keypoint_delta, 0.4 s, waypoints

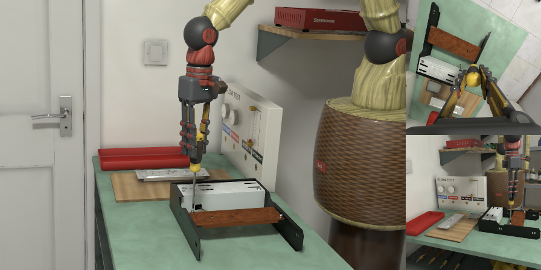R 3 381 1225, 1 100 0, -75 0 -67, 31. Camera 620, 1 27 96, 100 -5 0

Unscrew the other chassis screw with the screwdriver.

R502511501500499475494499523
